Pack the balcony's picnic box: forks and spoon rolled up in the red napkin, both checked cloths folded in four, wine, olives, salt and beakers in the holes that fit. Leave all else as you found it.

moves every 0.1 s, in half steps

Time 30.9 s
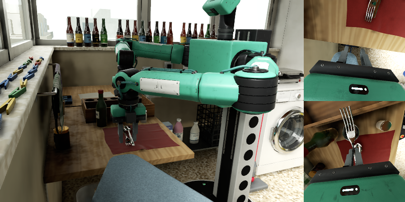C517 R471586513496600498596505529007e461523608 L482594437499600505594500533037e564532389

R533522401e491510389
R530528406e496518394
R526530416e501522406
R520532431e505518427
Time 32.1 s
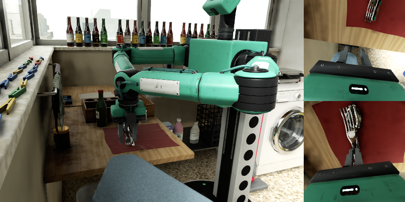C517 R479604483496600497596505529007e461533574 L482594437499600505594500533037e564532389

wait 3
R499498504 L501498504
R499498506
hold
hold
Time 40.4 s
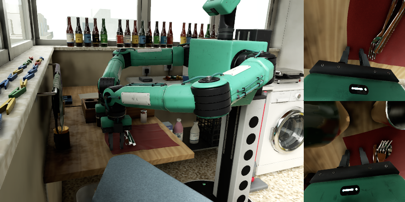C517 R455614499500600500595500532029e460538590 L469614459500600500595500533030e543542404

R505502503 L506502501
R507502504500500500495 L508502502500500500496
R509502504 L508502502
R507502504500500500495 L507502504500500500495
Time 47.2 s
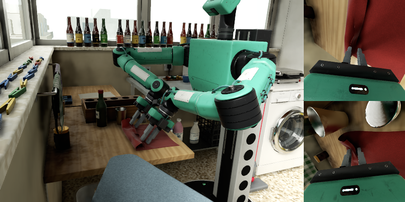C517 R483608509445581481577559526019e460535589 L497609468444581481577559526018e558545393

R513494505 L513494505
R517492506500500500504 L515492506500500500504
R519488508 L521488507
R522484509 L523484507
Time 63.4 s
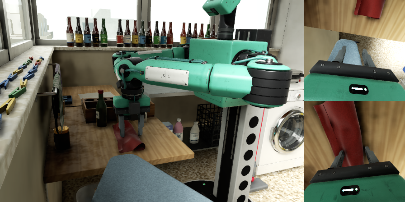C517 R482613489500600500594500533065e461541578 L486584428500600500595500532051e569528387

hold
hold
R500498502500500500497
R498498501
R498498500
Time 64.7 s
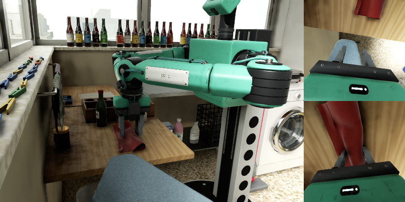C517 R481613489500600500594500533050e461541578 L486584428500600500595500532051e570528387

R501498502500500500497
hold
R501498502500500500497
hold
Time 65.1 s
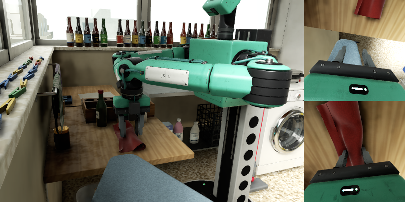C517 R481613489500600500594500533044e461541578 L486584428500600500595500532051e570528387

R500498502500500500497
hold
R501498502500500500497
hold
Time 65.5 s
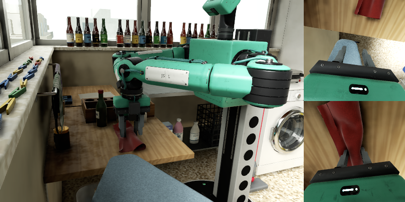C517 R481613489500600501594500533038e461541578 L486584428500600500595500532051e570528387

R501498502500500500497
hold
R501498502500500500497
hold
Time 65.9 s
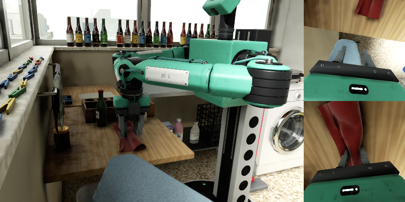C517 R481613489500600501594499533032e461541578 L486584428500600500595500532051e569528387

R502498500500500500497
hold
R500498502498500501497
hold
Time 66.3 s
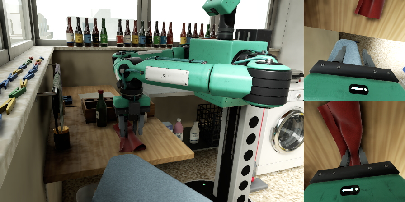C517 R481613489500600500594500533026e461541578 L486584428500600500595500532051e569528387

R501500502500500500497
R501500502
R501498502500500500497
hold
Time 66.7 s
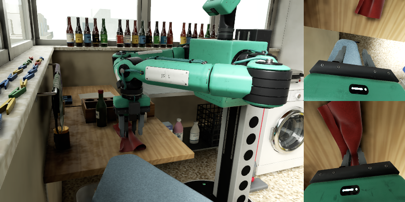C517 R481613489500600500594500533020e461541578 L486584428500600500595500532051e569528387

hold
R501498502500500500497
hold
R501500502500500500497
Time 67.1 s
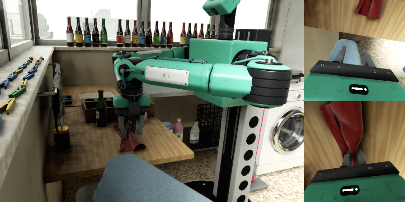C517 R481613489500600500594500533018e461541578 L486584428500600500595500532051e569528387

hold
R500498502500502500497
hold
R501498502
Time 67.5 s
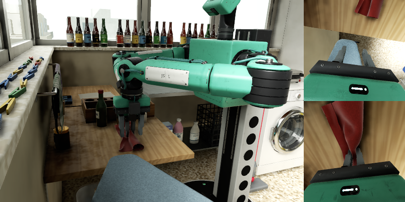C517 R481613489500600501595500532012e461541578 L486584428500600500595500532051e570528387

R501498502500500500497
R501498502
R501498502500500500497
hold
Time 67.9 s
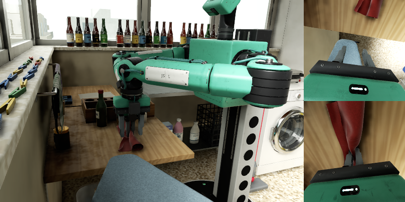C517 R481613489500600501595500532008e461541578 L486584428500600500595500532051e569528387

hold
hold
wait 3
R501496502
R501492502
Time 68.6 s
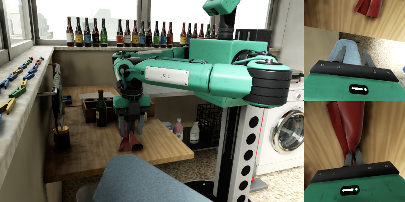C517 R481613489500600501595500532008e461541578 L486584428500600500595500532051e569528387

R502484500
R502476500
R502468499
R504464499
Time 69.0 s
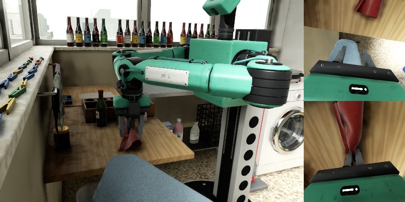C517 R481608488500600501595500532007e461539578 L486584428500600500595500532051e570528387

R508458500
R510454500
R512450501
R512448503
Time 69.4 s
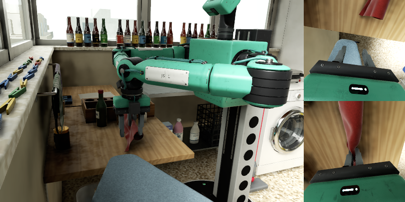C517 R483599488500600501595500532007e461534577 L486584428500600500595500532051e570528387

R513448505
R515448506
R515456508
R511466505e499482504
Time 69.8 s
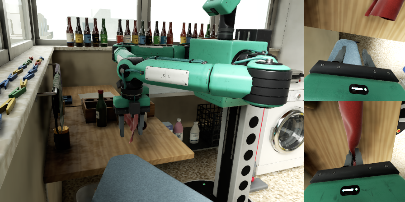C517 R486589489500600501595500532007e461529578 L486584428500600500595500532051e570528387

R505480503e500488502
Re500496500
R501500502500498500500
R501498502
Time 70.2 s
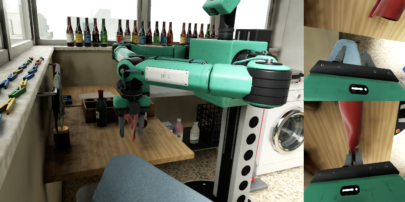C517 R486588488500600501594500533007e461528578 L486584428500600500595500532051e570528387

hold
hold
hold
hold
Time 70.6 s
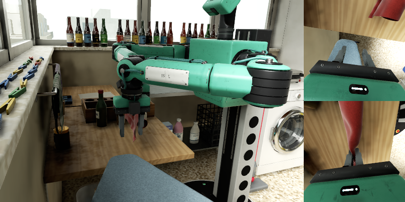C517 R486588489500600501594500533007e461528578 L486584428500600500595500532051e569527387

hold
hold
hold
hold
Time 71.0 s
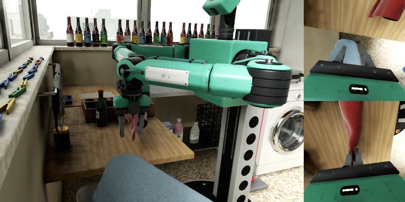C517 R486588489500600501594500533007e461528578 L486584428500600500595500532051e569527387

hold
hold
hold
hold
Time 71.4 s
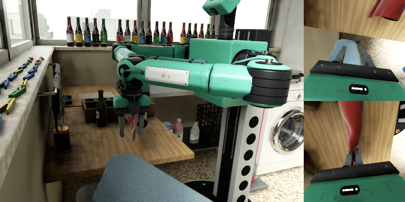C517 R486588489500600501594500533007e461528578 L486584428500600500595500532051e570527387

hold
hold
hold
hold
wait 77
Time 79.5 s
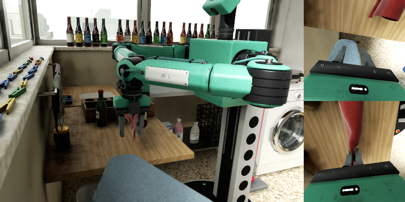C517 R486588489500600501594500533007e461528578 L486584428500600500595500532051e570527387

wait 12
R500484510
R500468518
R497454532
R492448543
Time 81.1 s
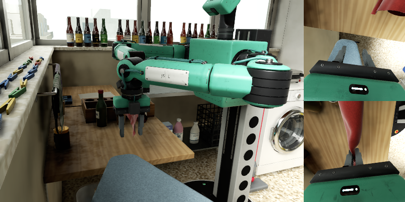C517 R485583492500600501594500533007e460525581 L486584428500600500595500532051e569527387

R487450555
R486460562500498500500
R481470574500494500500
R476474585500490500500
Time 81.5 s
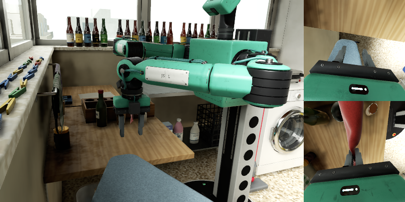C517 R482575504500600500594500535007e460521595 L486584428500600500595500532051e570527387

R472478594500490500500e508490598
R469482598500488500500
R467488597502484500500
R468494593502478500500
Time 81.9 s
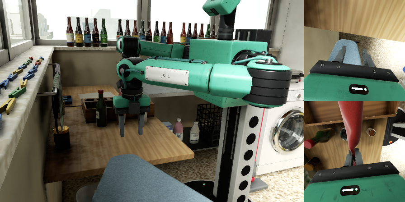C517 R476571524500600500590500543007e463520616 L486584428500600500595500532051e570528387

R467498589502472500500
R467500589502466500500
R467500589500464500500
R469500589500462500500e538506583
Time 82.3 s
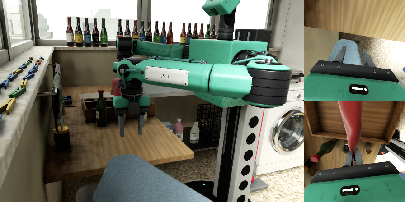C517 R468571542500600500578500563007e469524635 L486584428500600500595500532051e569528387

R468498587502464500500
R468498583502464500500
R469500579502464500500
R470502577502462500500
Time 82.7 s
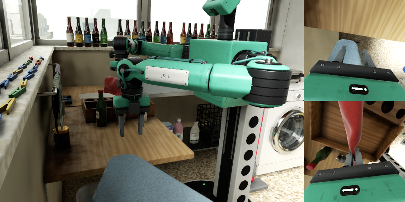C517 R461572559500600500559500581007e478525651 L486584428500600500595500533051e569528387

R468502575500462500500
R468504575500462500500
R469506573502464500500
R470508569502464500500
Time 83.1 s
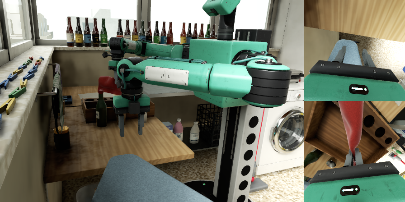C517 R455573573500600500538500593007e486528662 L486584428500600500595500532051e569528387

R470508569500464500500
R470508569500462500500e535500533
R472510567502462500500
R472510565501464502500
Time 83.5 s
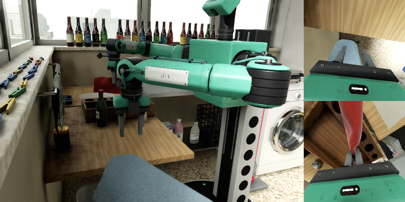C517 R448576589500600500509500600007e494529670 L486584428500600500595500532051e569528387

R470512569502464500500
R469514573500466500500
R466518574500466500500
R467522572500466502500
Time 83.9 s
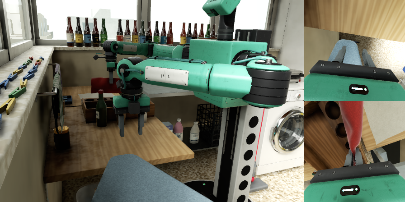C517 R440579604500600500484500599007e501531675 L486584428500600500595500532051e569528387

R471524561502466500500
R479526548502468500500
R490530526502476500500
R499532506500484502500
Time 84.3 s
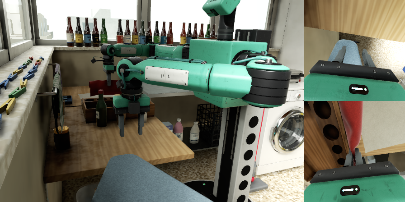C517 R435586615500600500463500593007e504532677 L486584428500600500595500533051e569528387

R505526489
R508520485
R507510489
hold
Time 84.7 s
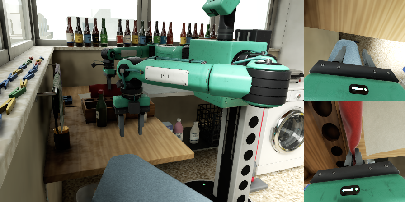C517 R436591613500600500459500591007e504533677 L486584428500600500595500532051e569528387

hold
hold
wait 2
R503496497
hold
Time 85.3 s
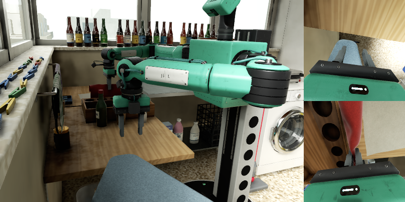C517 R436591612500600500460500591007e504533677 L486584428500600500595500532051e569528387

R503496497
hold
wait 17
R503502497
R503510495
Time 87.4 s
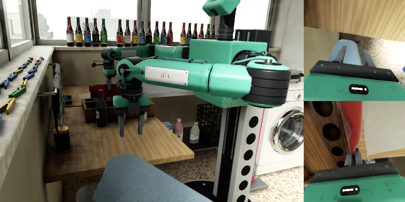C517 R436591612500600500460500592007e504533677 L486584428500600500595500532051e569528387

R507516487
R508518481
R513516470
R515512460e478496487
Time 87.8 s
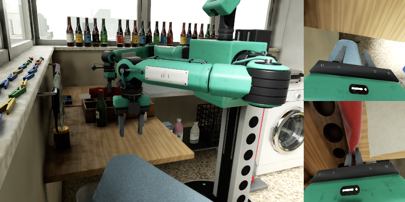C517 R437595608500600500460500592007e502533676 L486584428500600500595500533051e569528387

R519508455
R519504453
R520504451
R518500449
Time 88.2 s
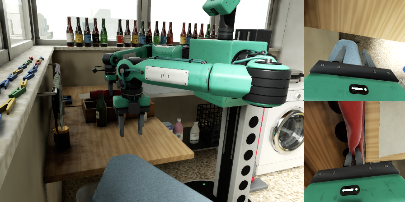C517 R441597599500600500460500591007e498533673 L486584428500600500595500532051e569528387

R520498451
R519500453
R518502457
R518502459
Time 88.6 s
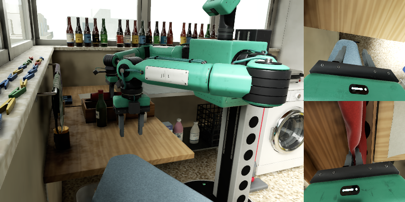C517 R444598589500600500460500591007e493534668 L486584428500600500595500532051e569528387

R514502464
R514504468
R510504474
R508502481
